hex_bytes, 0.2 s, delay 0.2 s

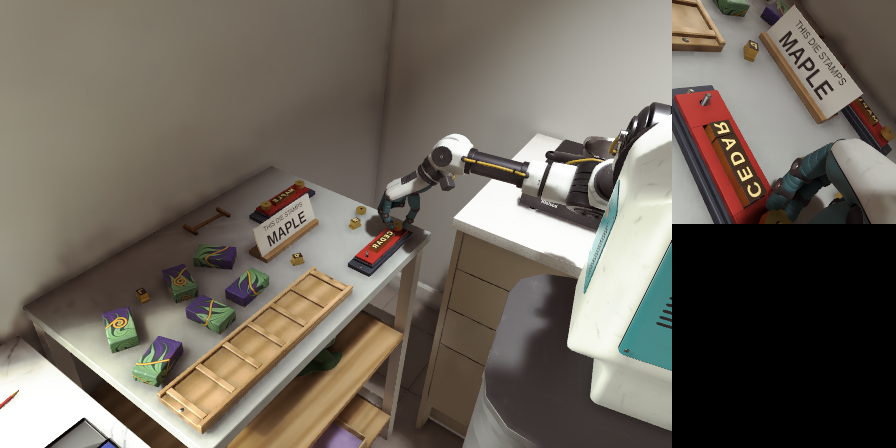R 182 750 1072, 1 100 -1, -100 1 8, 19, tips 14 30 124, 24 63 125, 7 64 125, -9 40 61, -21 40 55. Base. Camera 1654, 2 58 82, 100 -4 0

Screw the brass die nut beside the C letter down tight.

8057FC7FE7FE80BBDBF5D80080080080080080080080080080180B7EE7FC80B7F1800800800
